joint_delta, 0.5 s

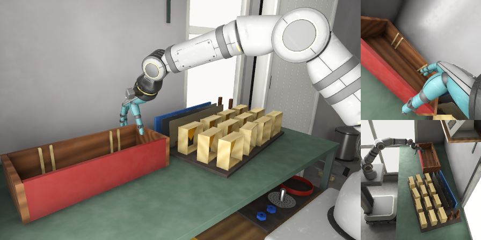R joints -25 36 -1 73 -18 36 30, 607 229 193, 1 0 -100, 99 10 1, 81, tips 13 -10 103, 19 89 104, 4 90 105. Torso joints 586. Base. Camera -7 528 428, 75 -59 -30, -61 -79 2

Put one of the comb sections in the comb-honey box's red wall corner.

R487530483532486440529500t500500500i501500500m501500500
